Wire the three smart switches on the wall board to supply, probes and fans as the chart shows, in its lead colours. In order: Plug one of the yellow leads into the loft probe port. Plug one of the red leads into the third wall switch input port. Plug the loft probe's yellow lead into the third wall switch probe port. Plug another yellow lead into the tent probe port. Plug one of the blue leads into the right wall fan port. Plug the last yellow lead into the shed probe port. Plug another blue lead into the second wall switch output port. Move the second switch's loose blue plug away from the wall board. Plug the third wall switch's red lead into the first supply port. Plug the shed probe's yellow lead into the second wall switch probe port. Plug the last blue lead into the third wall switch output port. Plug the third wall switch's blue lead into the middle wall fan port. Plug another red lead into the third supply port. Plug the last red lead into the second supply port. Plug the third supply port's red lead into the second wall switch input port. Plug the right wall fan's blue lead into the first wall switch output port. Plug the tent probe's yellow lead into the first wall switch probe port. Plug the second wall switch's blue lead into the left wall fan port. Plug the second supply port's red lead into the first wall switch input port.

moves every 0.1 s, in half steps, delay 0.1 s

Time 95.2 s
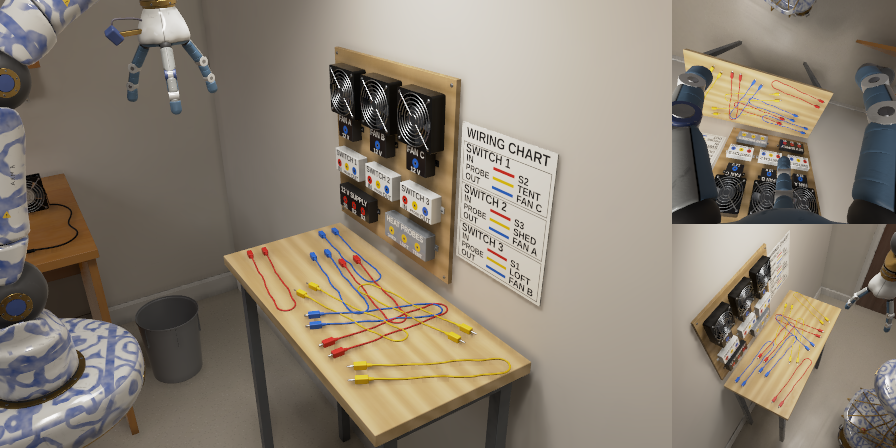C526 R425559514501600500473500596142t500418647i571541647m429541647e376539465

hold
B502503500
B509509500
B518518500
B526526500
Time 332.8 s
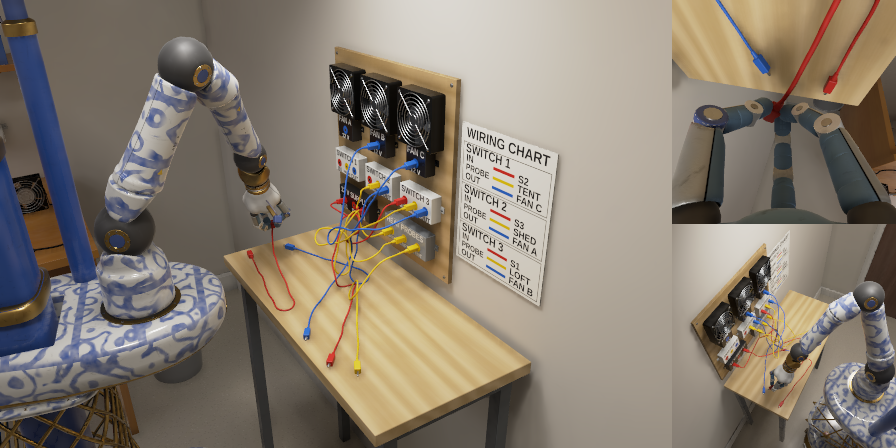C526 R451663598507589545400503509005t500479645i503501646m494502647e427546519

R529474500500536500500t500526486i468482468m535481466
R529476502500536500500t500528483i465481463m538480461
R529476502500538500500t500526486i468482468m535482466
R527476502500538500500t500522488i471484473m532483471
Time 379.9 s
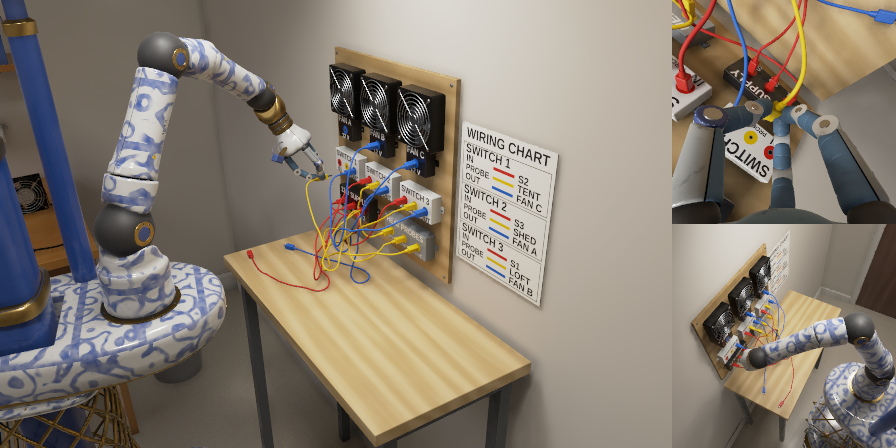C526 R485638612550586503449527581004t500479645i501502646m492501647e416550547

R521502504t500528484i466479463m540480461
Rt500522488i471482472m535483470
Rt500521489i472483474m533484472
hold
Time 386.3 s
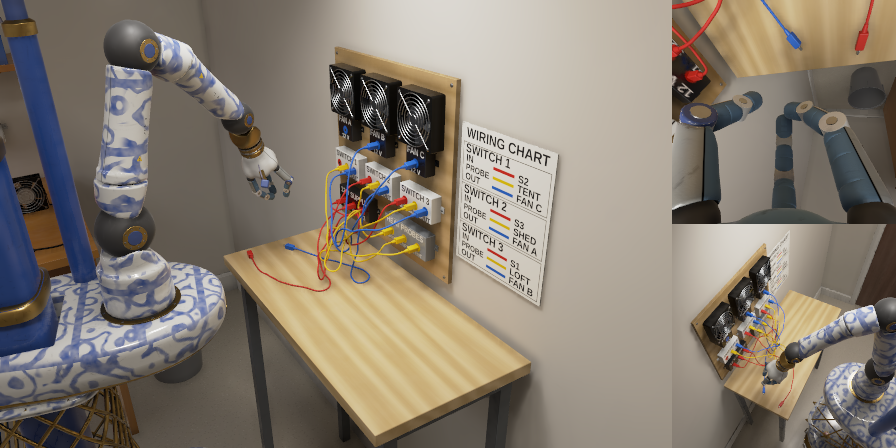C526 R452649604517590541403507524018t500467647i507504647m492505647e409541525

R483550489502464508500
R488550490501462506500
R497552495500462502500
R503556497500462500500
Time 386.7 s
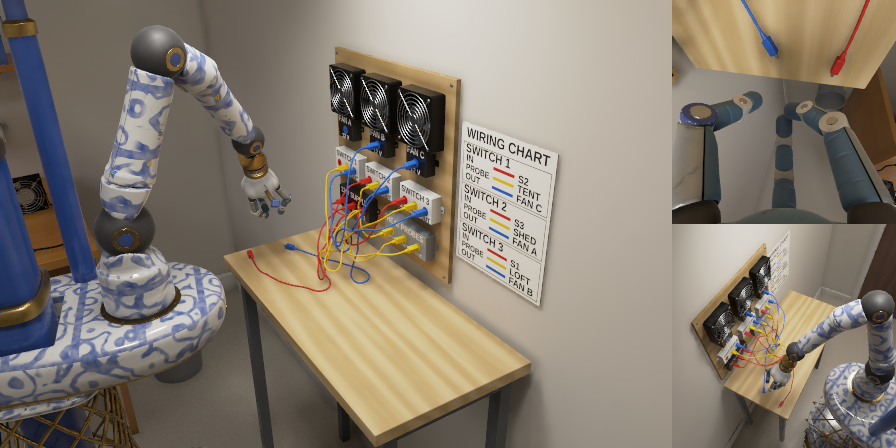C526 R449660602502590544400504497018t500467647i507504647m492504647e423545525

R506558499500462500500e591542495
R510556498502462500500e592548490
R512548497502464500500e583550486
R515538501500464500500e574552484
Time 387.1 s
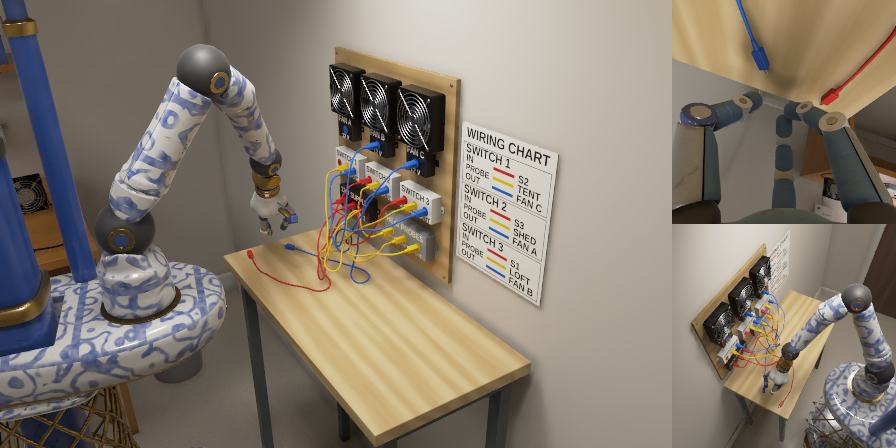C526 R451672602490590543405504468018t500467647i507504647m492504647e442555523

R525528503500464500500e570556481
R534522507502464500500e565560480
R539514508502468500500e555556482
R536508506500476498500e544548484
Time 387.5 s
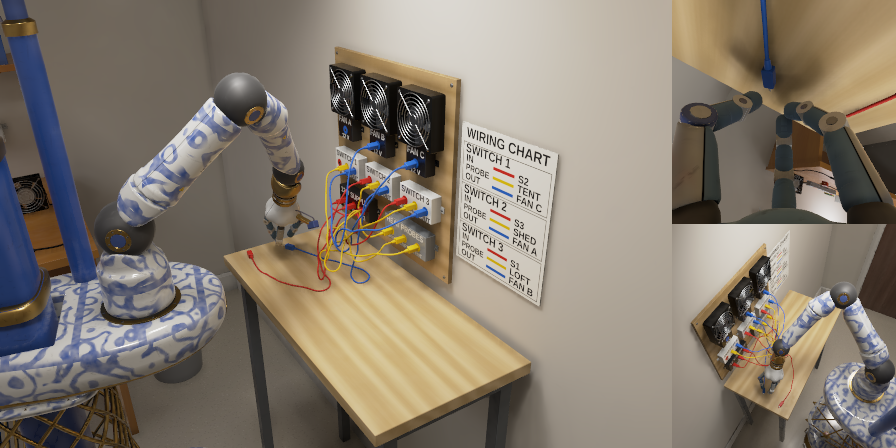C526 R457677603478590539417504444018t500467647i507504647m492504647e457568519

R522504506500486498500
R507502503
hold
hold
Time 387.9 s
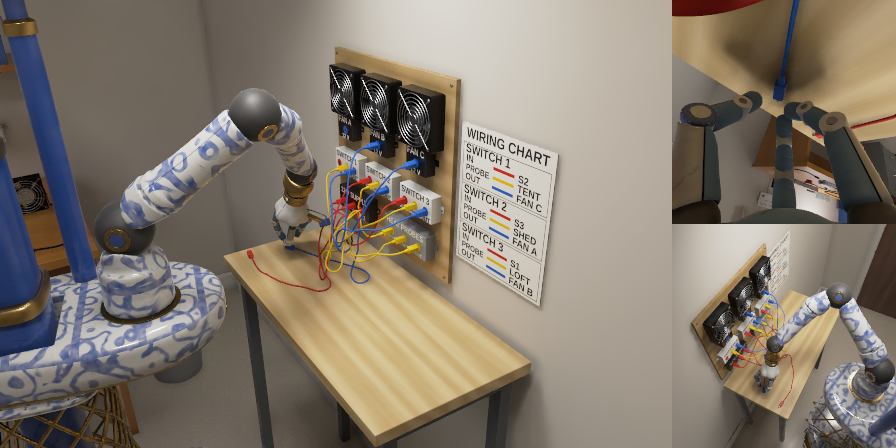C526 R460678603477590537421505439018t500467647i507504647m492504647e460571518

hold
hold
R498498500
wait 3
R500514500500498502500e513518495
R502528500e525534491
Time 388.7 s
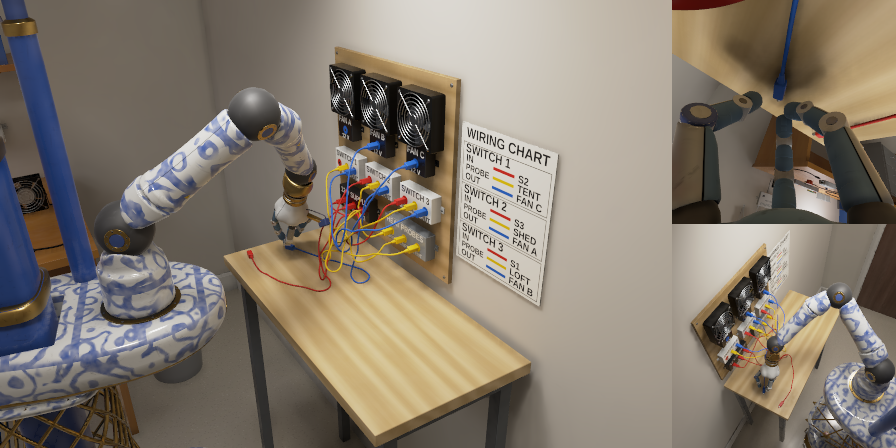C526 R460678603477590537421505439018t500467647i507504647m492504647e461573518

R502532500501498504500
R500526500
R500518500e511518495
R500510500502500500500e508514492
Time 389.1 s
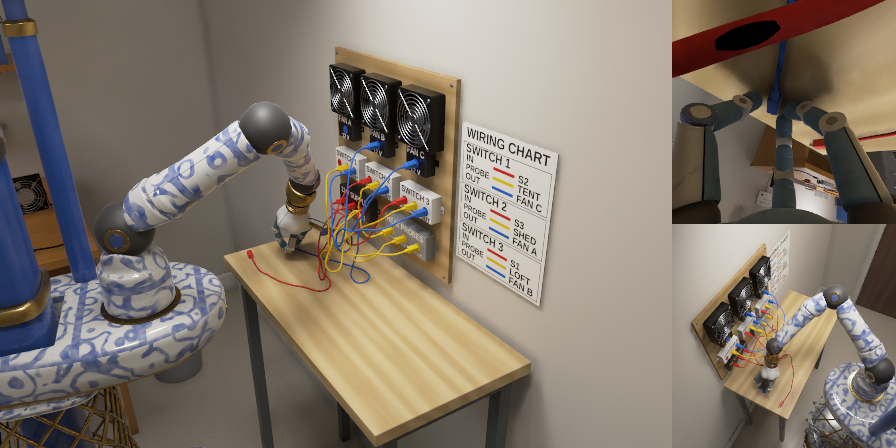C526 R460685603474589537422503438018t500467647i507504647m492504647e465579517

Re505508495
R498504500i502500501
Ri504500501
Ri506501502
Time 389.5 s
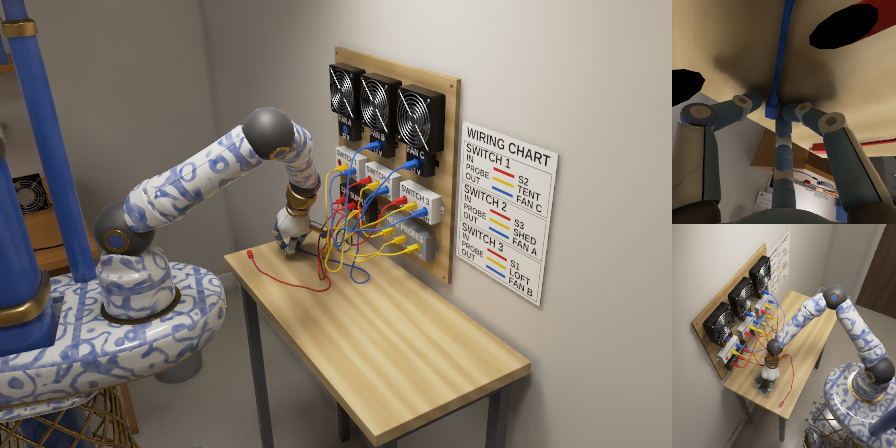C526 R460685603474589538422504438017t500467647i506503645m492504647e466580516

Ri508502503
Ri509503505
Rt500504499i500500501m504498499
R500504500t500506500i498499501m505498499
R498506500
Rt500505500
Rt500505500
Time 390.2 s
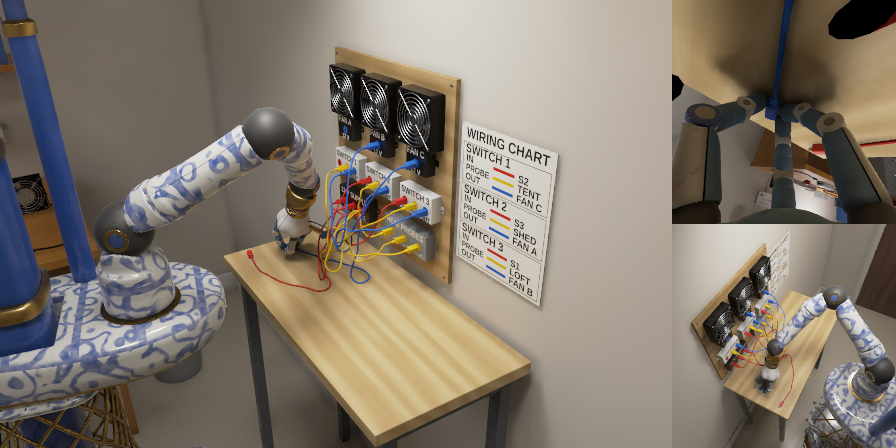C526 R460685603475589538422504438012t500471647i504502646m492503648e466580516

Rt500506500
Rt500506500
R498504500t500502499
R496500501t500514494i485491489m521489486
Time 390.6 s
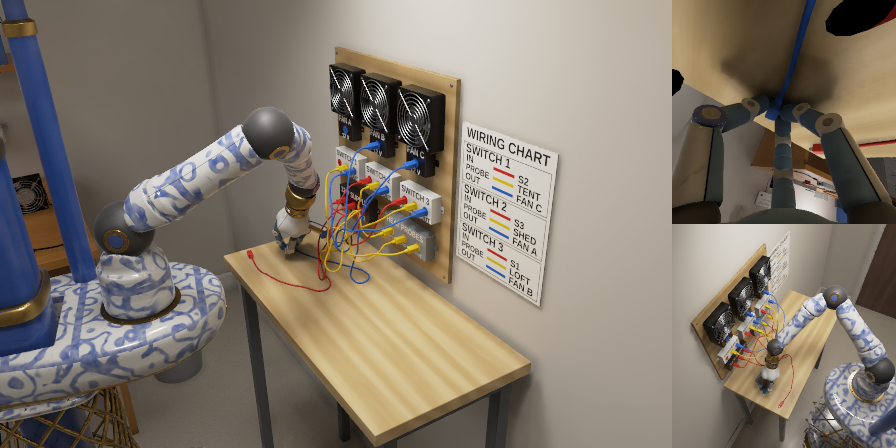C526 R460685603475589538422504438010t500475647i504502646m492503648e465580516

R492486500498504500500t500526486i472484474m534482470
R489468498498510500500t500529484i467482468m537480464
R483454496500522500500t500522488i473486476m531483472
R477450497500530500500i473485476m532483472
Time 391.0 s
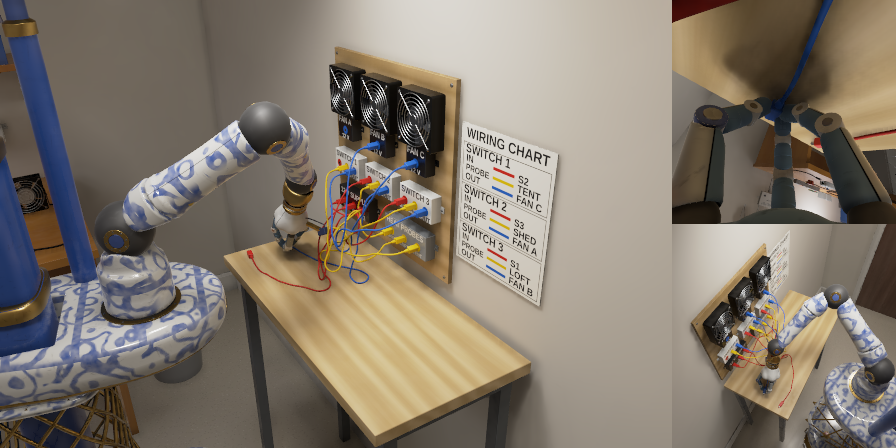C526 R458681603477589539418504443005t500478645i503501645m494502647e461573516

R475458497500536500500t500522489
R477468497500538502500
R481474496500536502500t500523488i471484474m533482470
R485476497500536500500i472484475m533483471
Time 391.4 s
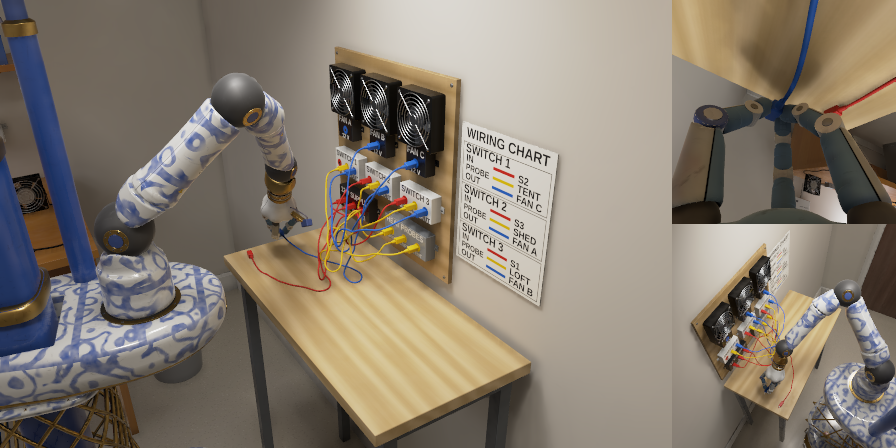C526 R453672603488589544406504467005t500478645i503501645m494502647e449560517

R489474498500538500500t500525487i470483472m535481468
R494468499500538502500t500528484i467482467m538480462
R496464501500538500500t500530481i465480461m540479457
R498460502500536498500i465480462
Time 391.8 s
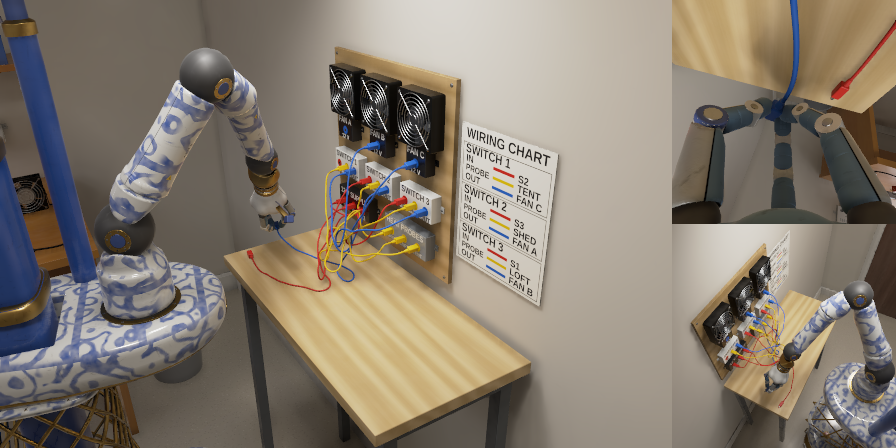C526 R452666602501589546400503496005t500479645i503501645m494502647e434550521

R500456500498536498500t500530482
R502456500498538498500
R500454502499538496500
R501452504499538496500
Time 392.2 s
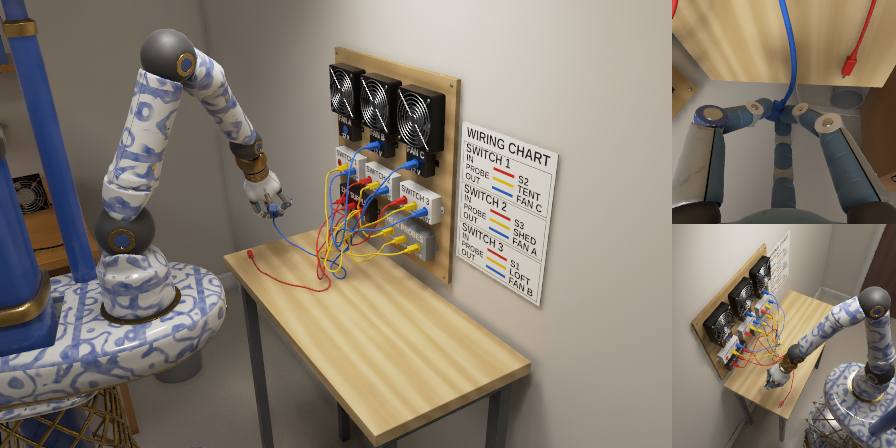C526 R452657603515589543403505524004t500479645i503502645m494502647e416542524

R500450502499538496500
R503450503497536495500
R507452505494536491500
R511454504493536487500
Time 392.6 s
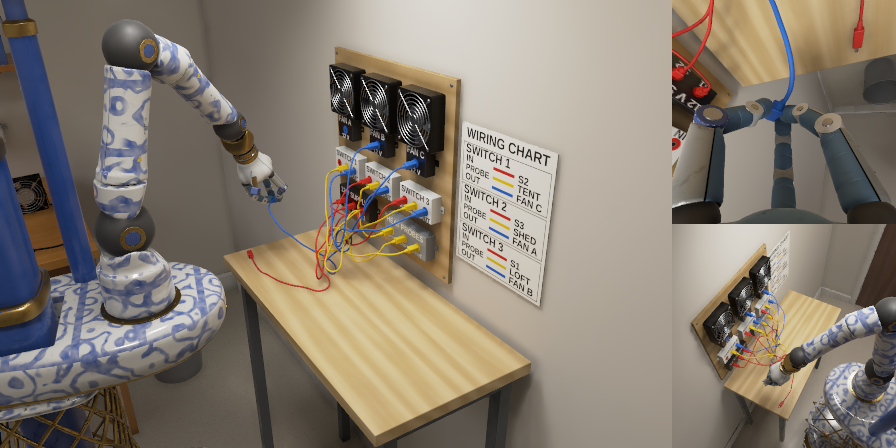C526 R453646603529589536414509550004t500479645i503502645m494502647e404540524

R513454505490534482500t500527485i467481467m537480463
R518456506488530480500t500529482i465480462m540478457
R522460507485528479500
R524462507485528477500
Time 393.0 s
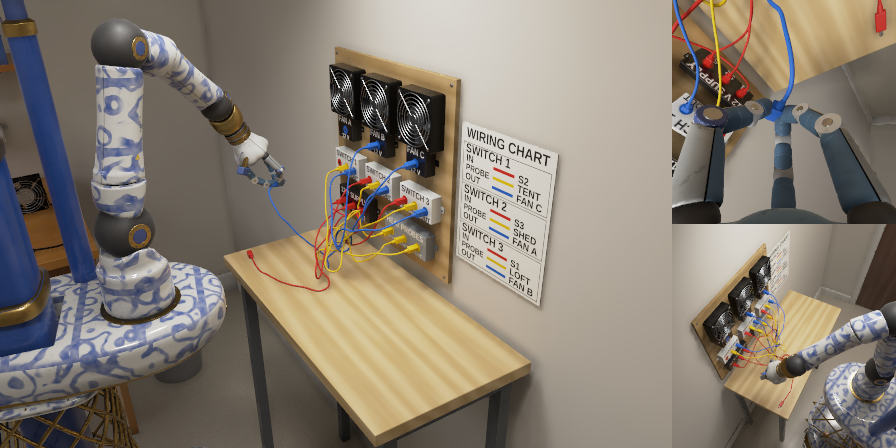C526 R457635604548585520430523568004t500479645i503501645m494502647e403540527

R524462509483526477500
R524464509481524478500
R526466509479524478500
R530466508477522478500
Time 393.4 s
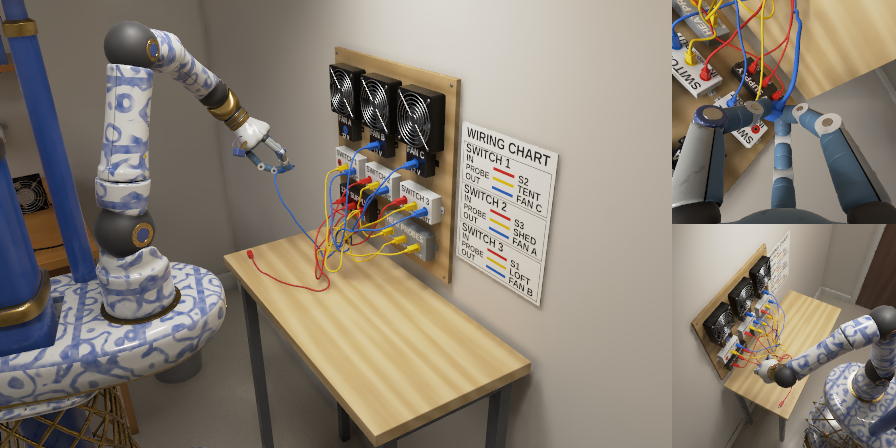C526 R462627605564577498450543575004t500479645i503502645m494502647e406543537

R532466505476520476500
R533466503475520477500
R534468505473518479500
R538472506473516479500
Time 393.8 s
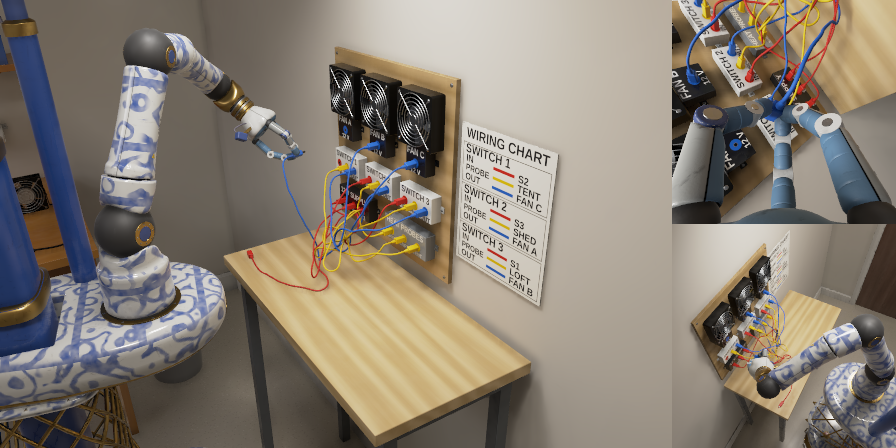C526 R470618606573563475470563572004t500479645i503502645m494502647e410550549

R545478511471514478500
R552484515471514478500
R558494522476510483500
R559500526481506486500
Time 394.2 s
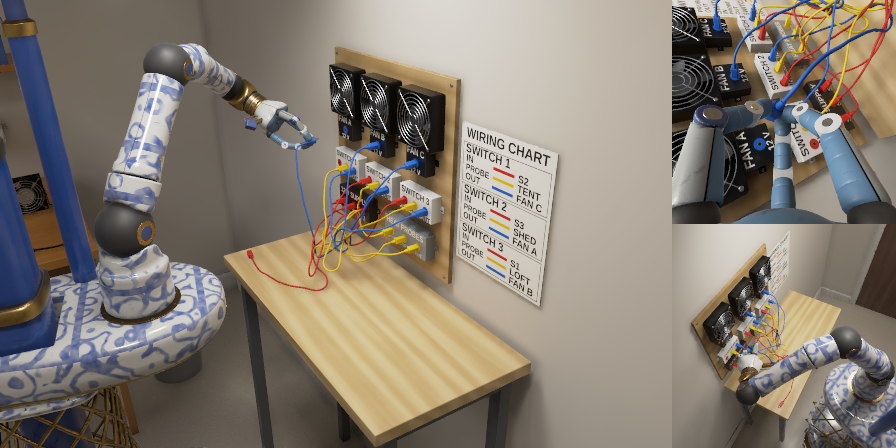C526 R480613608577544455489580560004t500479645i503502645m494502647e415561563

R550502522487502488500
R537504519492500493500
R521502510495500497500
Rt500525487i469482470m536481466
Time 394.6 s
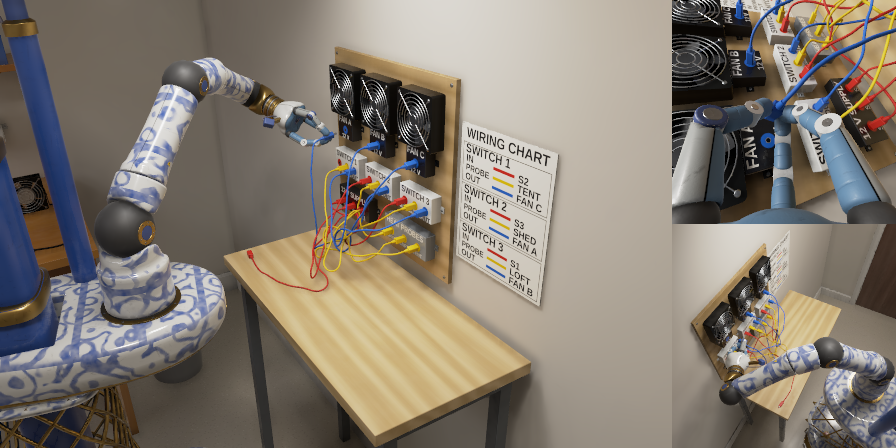C526 R490613613579535449496585553004t500479645i503502645m494502647e418569570

Rt500521490i473485477m532483473
hold
R500498502500498500500m532483472
R502496508497494507500i473485476
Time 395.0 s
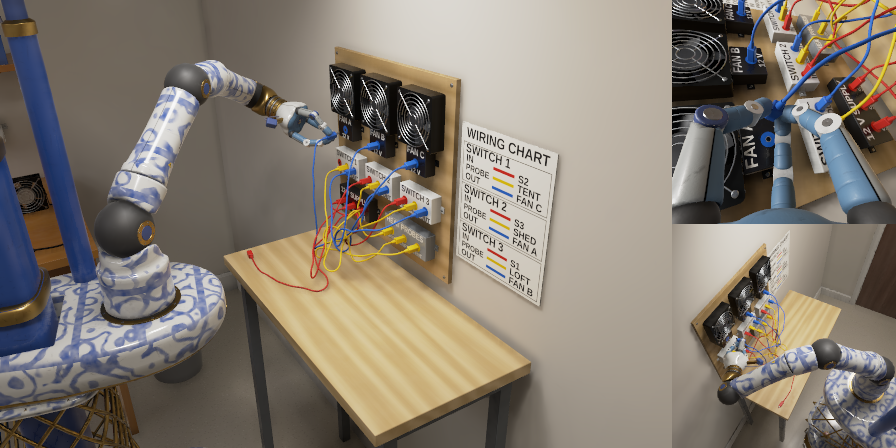C526 R490613613579535449496585552005t500479645i503502645m493502648e418569570

R501496516495490515500
R504496520492488520500
R506496517490488519500
R507496513490490512500
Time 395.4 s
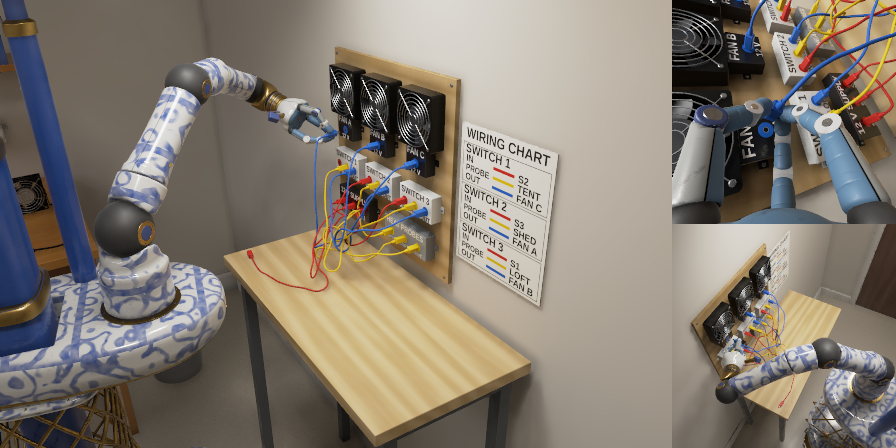C526 R491613616578541453482586547005t500479645i503502645m493502648e419569570

R508496508493494508500
R508498507
R509500504
R509500504
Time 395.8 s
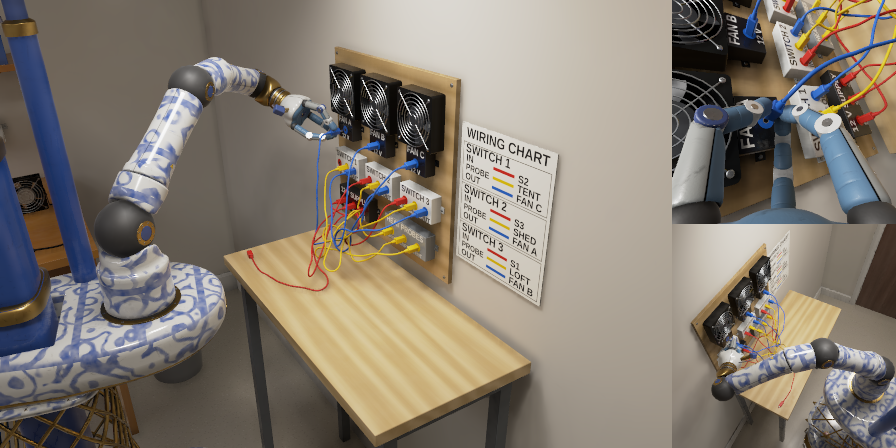C526 R492612618578543455476587543005t500479645i503502645m493502648e420570571

R507500505
R507500505
R509500504
R509500504
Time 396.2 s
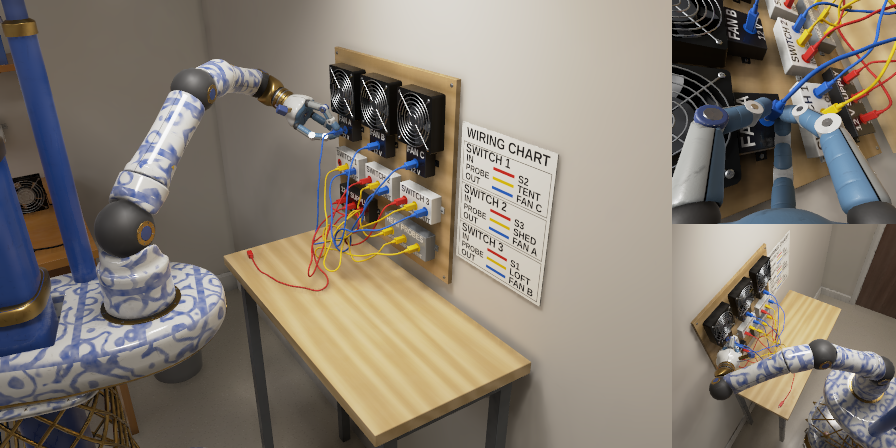C526 R494613619578543454476587543005t500479645i503502645m494502648e421572572

R511502504t500524487i470483471m535481467
R513502505t500527484i467481466m538480462
R513502505t500530482i465480462m540479457
R516504507
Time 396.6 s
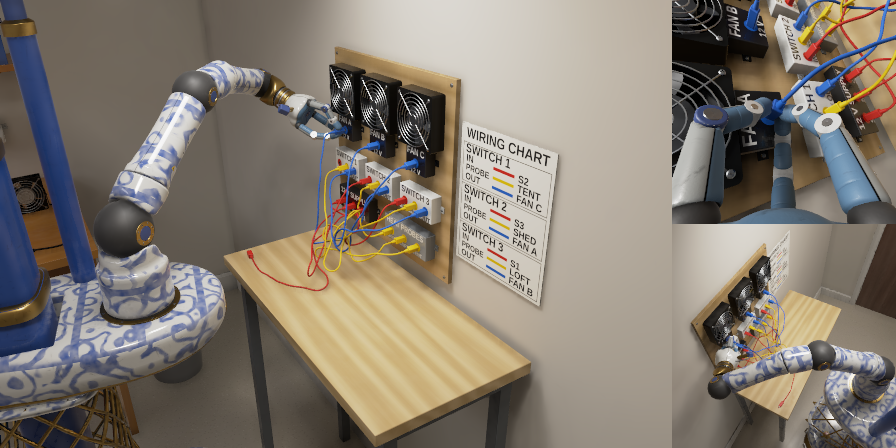C526 R495612620578543454477587543004t500479645i503501645m494502647e421574573

R518504506
Rt500530481
hold
R511504502
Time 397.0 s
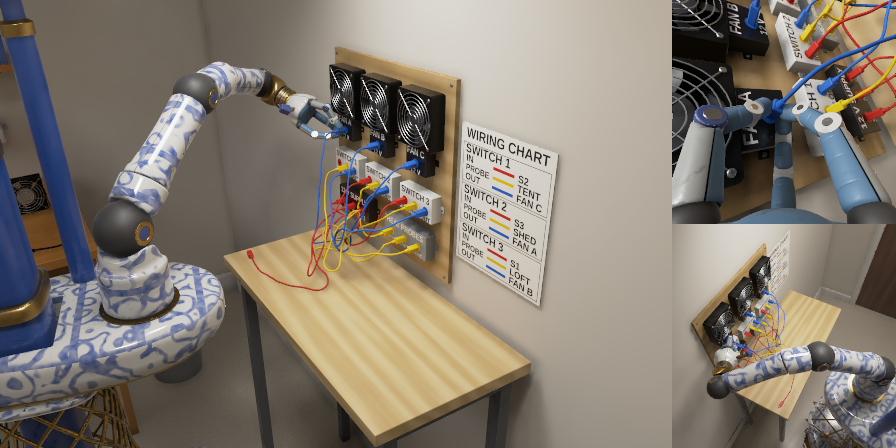C526 R495612620578543454477587543004t500479645i504501645m496502647e422574573

R504502499
R502500498t500530482i464480461
R500500498
hold
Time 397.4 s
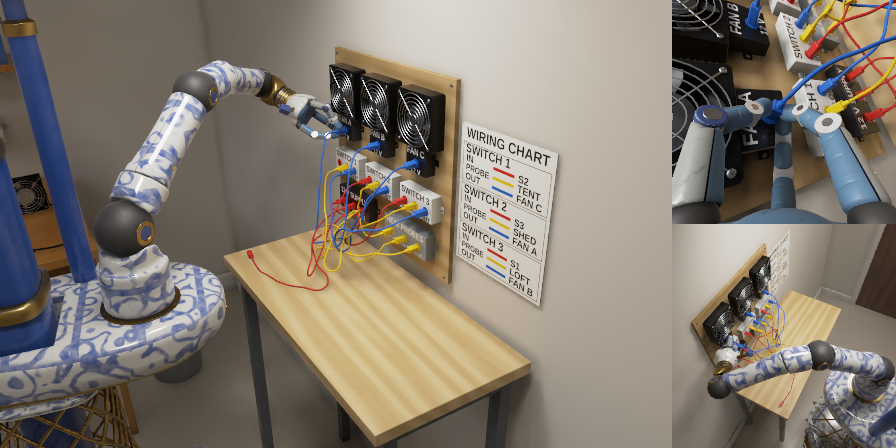C526 R495612620578543455477587543004t500479645i504501645m495502647e421573572

hold
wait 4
Rt500494499i496498497m505497497
Rt500482499i503503501m501500500
Rt500484498i503503501m501500500
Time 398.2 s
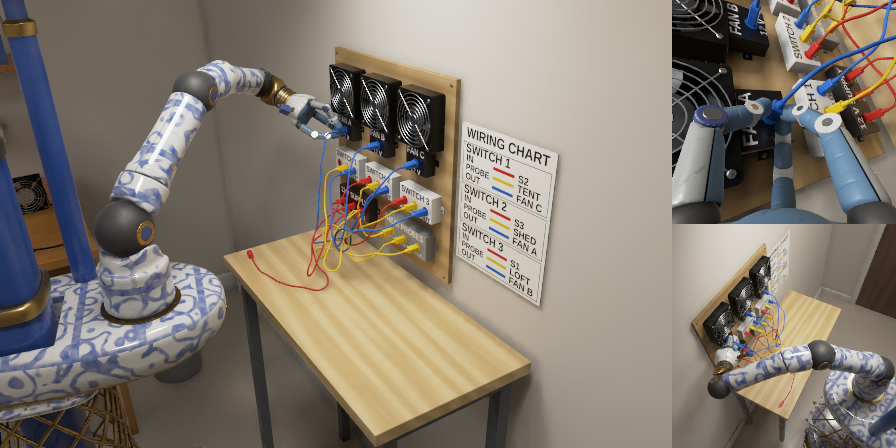C526 R495613620578543455476587543007t500476645i504501645m494502648e421573572

Rt500484499
Rt500500501m503499499
Rt500506501m504498497
Rt500509501m504497497
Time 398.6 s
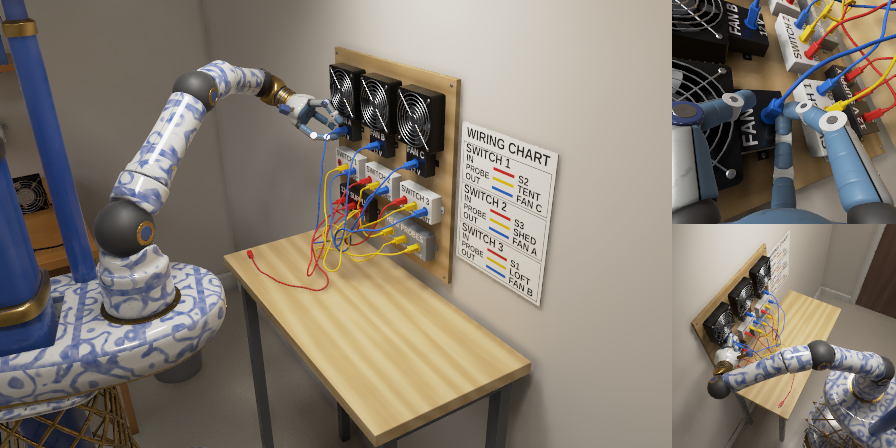C526 R495613620578543455476587543019t500462644i508503647m494503648e421573572

Rt500505501m501499499
Rm500500499
Rm499500499
Rm499499499
hold
